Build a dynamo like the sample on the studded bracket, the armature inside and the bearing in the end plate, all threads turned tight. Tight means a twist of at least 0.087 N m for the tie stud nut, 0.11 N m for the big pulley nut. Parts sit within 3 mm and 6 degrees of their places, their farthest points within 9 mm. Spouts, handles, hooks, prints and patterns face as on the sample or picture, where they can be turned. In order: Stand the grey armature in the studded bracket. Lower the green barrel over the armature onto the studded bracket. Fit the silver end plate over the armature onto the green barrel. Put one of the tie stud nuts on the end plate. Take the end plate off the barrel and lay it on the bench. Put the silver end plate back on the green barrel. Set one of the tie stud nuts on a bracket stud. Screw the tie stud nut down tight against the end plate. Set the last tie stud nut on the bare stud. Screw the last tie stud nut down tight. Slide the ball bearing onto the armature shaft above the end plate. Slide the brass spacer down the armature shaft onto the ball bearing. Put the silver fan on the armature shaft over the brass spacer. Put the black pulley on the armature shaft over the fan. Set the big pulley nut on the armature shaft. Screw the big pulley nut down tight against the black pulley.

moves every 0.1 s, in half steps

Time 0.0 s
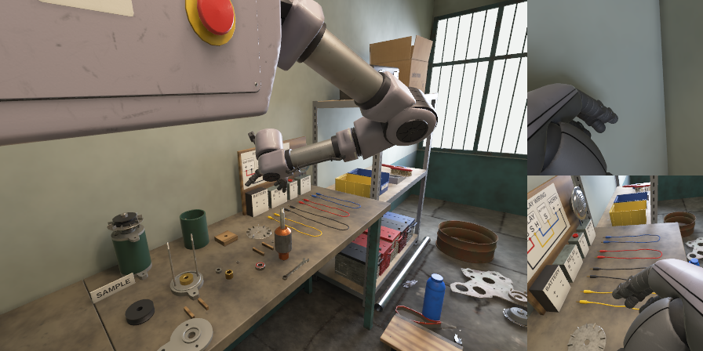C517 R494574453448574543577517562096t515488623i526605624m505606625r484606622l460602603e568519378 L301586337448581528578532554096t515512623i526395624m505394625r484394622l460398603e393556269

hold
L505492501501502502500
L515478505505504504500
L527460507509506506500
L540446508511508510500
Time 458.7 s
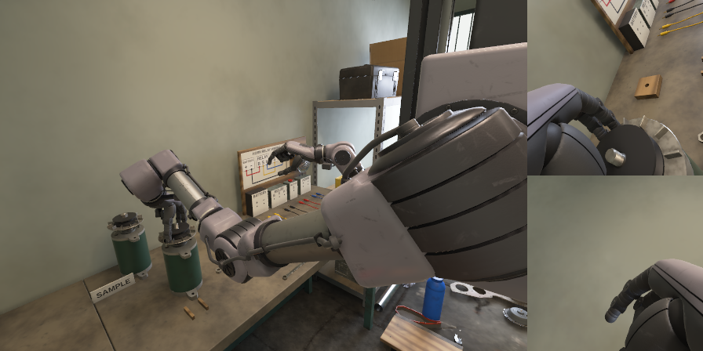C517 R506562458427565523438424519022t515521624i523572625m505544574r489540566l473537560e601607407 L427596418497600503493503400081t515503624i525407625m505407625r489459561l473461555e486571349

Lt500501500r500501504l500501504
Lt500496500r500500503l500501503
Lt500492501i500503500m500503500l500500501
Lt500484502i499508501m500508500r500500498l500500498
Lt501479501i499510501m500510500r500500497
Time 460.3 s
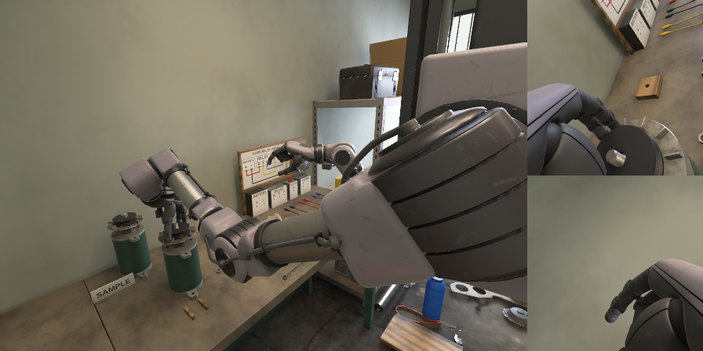C517 R506562458427565523438424519022t515521624i523572625m505544574r489540566l473537560e601607407 L427595418497600503493503400079t515501624i525406626m505406625r489460566l473462559e486571349

L500466500
L500448500
L500434500
L500430500
L500442500
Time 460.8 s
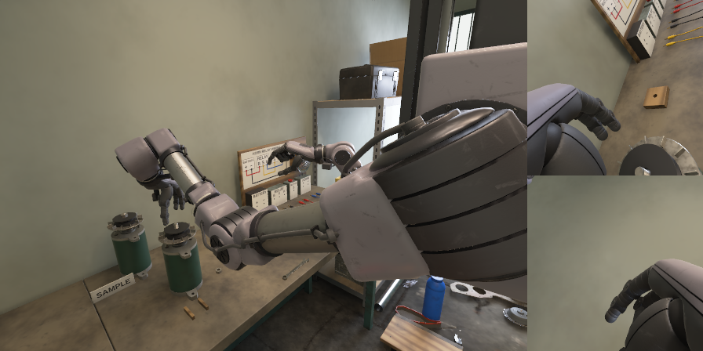C517 R506562458427564523438424519022t515521624i523572625m505544574r489540566l473537560e601607407 L427581418497600503493503400079t515501624i525406626m505406625r489460566l473462559e484566351

L500460500
L500482500
L500494500
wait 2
Li500499500m500501500
Lt499502500i500497500m500514497
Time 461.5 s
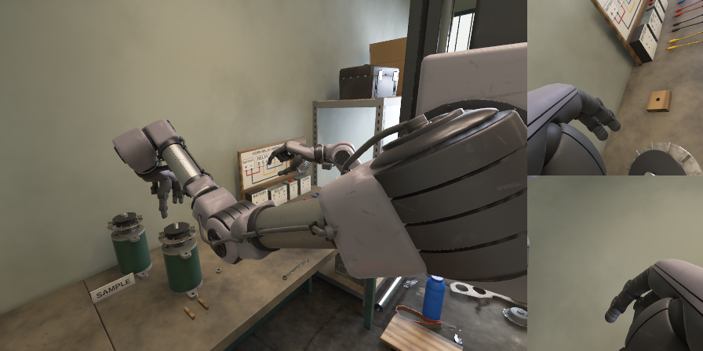C517 R506562458427565523438424519022t515521624i523572625m505544574r489540566l473537560e601607407 L427577418497600503493503400079t515501624i525406626m505407625r489460566l473462559e483564352

Lt500507500i501493500m500538481
Lt500510500i501493500m500544463
Lt500509499i501493499m500530458
Lm500513473
hold
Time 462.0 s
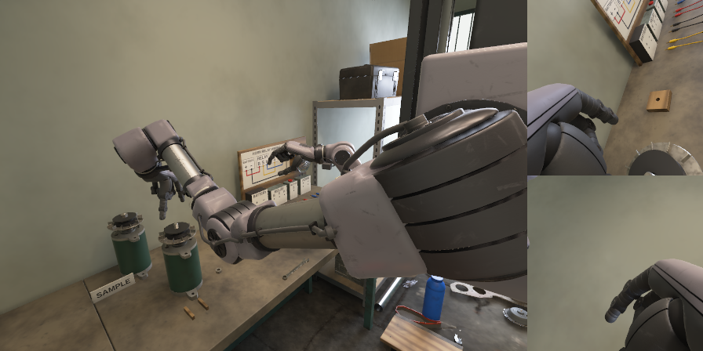C517 R506562458427565523438424519022t515521624i523572625m505544574r489540566l473537560e601607407 L427577418497600503493503400071t515512623i526396625m505456580r489460566l473462559e483564352

Lm500502494
Lm500500495
L500494500t500497501i499506501
L500486500500506500500t500493502i499510501
L500468500500514500500t500490501i499512500
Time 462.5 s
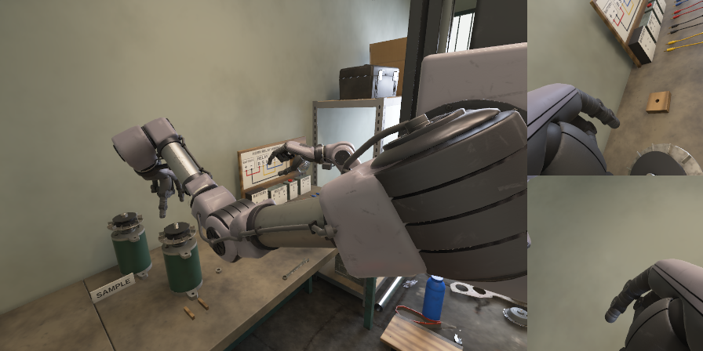C517 R506562458427565523438424519022t515521624i523572625m505544574r489540566l473537560e601607407 L428575418497600503490503400063t515508624i525404626m505456574r489460566l473462559e483563352

L499448498500524500500t500489501i499510498
L497426499500532500500t500490498i499510493
L498410501498540501500t500490493i499510489
L500406500498542501500t500490489i499509487
L500418500500536500500t500490486i499509491
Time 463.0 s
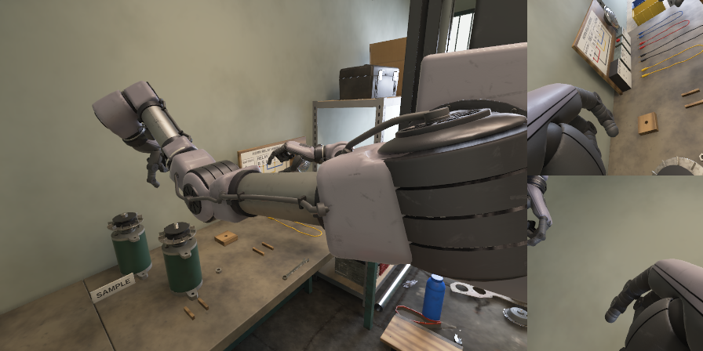C517 R506562458427564523438424519022t515521624i523572625m505544574r489540566l473537560e601607407 L427555418497600503460502408035t515490616i524422612m505456574r489460566l473462559e475544353

L500436500500528500500t500490490i499509496
L500456500500520500500t500490495i499509499
L500478500500510500500t500490498
Lt501498499i500504499
Lt501494498i500508497m500500498r500500498l500500498
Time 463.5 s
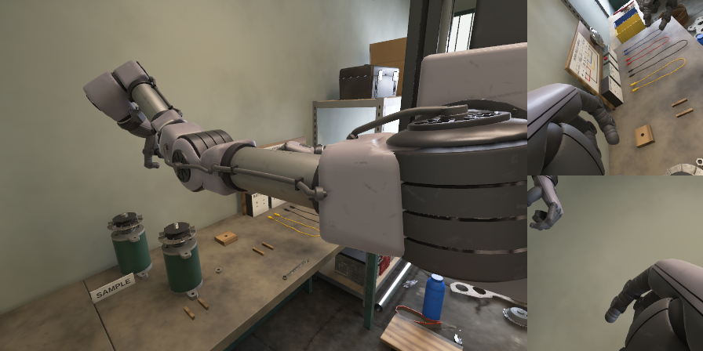C517 R506562458427565523438424519022t515521624i523572625m505544574r489540566l473537560e601607407 L427547418498600503449502414018t516478608i523433609m505456574r489460566l473462559e472530353

L499500498t500501500i500499500m500501500r500501500l500501500
Lt500499500i500499500m500500501
R500496500 L500496500t499500501i500496502m500500501r500500501l500500501
R500488500e500488500 L501488502e500488500
R500474500e502474499 L501474502t500499500i500499500e500474500
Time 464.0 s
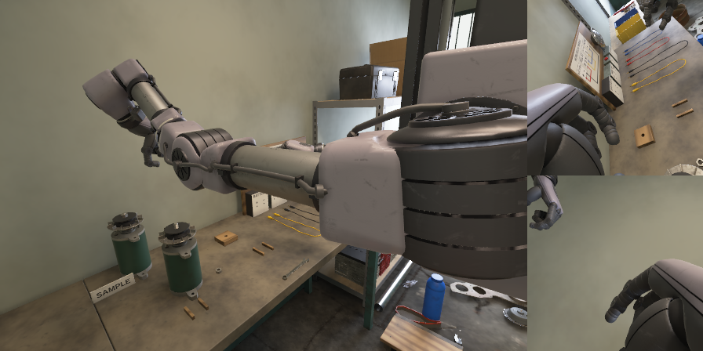C517 R506561458427564523438424519022t515521624i523572625m505544574r489540566l473537560e601606407 L427546418498600503450502414016t515475609i523432610m505456574r489460566l473463559e472529353

R500462500e502460499 L500460500e500460500
R500452500e497456502 L500452500e499452498
R500444500e492454507 L500444500e499444498
R500450500e496456505 L500450500e499450498
R500456500e498458501 L500456500e499456498
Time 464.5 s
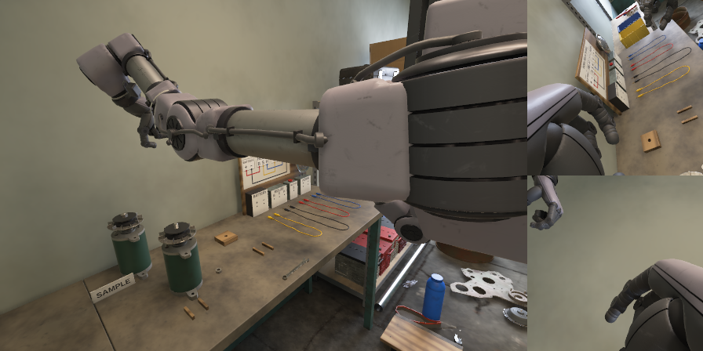C517 R506548458427565523438424519022t515521624i523572625m505544574r489540566l473537560e600595408 L427533418498600503450502414016t516475608i523432609m505456574r489460566l473462559e472517353

R500462500e502458499 L500464500e500460500
R500460500e502458499 L500460500e500458500
R500458500e502458499 L500458500e500458500
R500458500e500458500 L500458500e500458500
R500460500e500458500 L500460500e500458500
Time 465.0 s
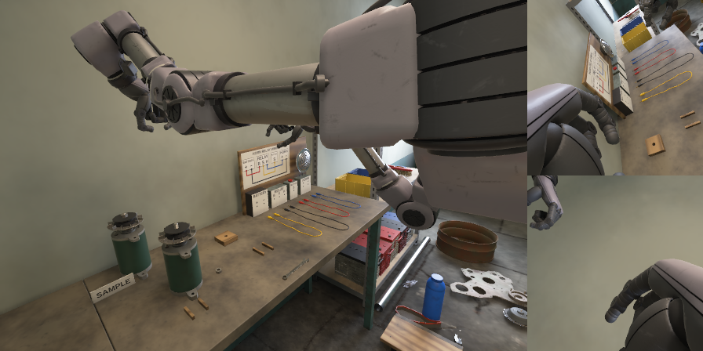C517 R506537458427565523438424519022t515521624i523572625m505544574r489540566l473537560e600584408 L427522418498600503450502414016t516475608i523432609m505456574r489460566l473462559e472507353

R500462500e502458499 L500460500e500460500
R500458500e500456500 L500458500e500458500
R500458500e500456500 L500458500e500458500
R500458500e501458497 L500460500e500458500
R500466500e506458494 L500466500e500464500
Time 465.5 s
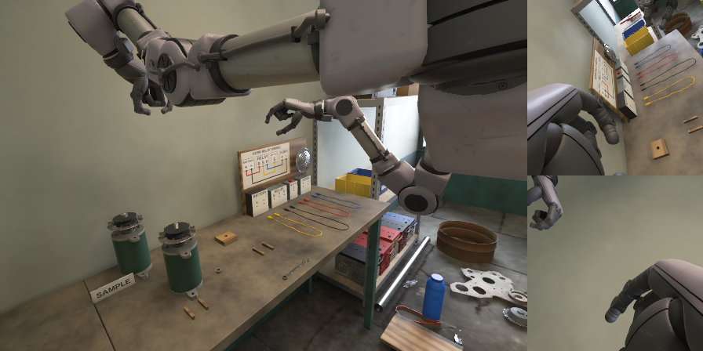C517 R506527458427564523438424519022t515521624i523572625m505544574r489540566l473537560e600574408 L427512418498600503450502414016t516475608i523432609m505456574r489460566l473462559e472496353

R500478500e505468492 L500478500e500476500
hold
hold
hold
hold
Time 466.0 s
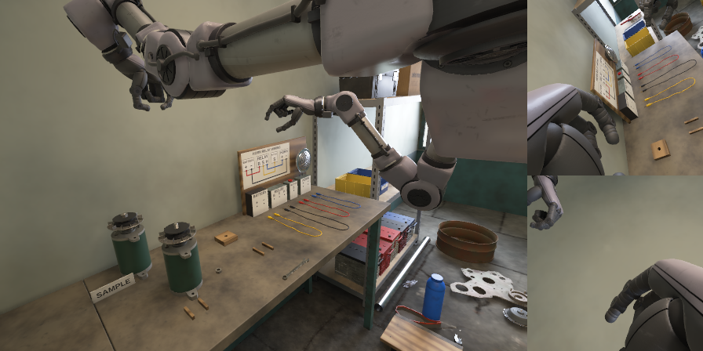C517 R506525458427565523438424519022t515521624i523572625m505544574r489540566l473537560e601570407 L427510418498600503450502414016t516475608i523432609m505456574r489460566l473462559e472493353

hold
B501499500
B504494498
L500498500 B508486496
B514476493
B520468491
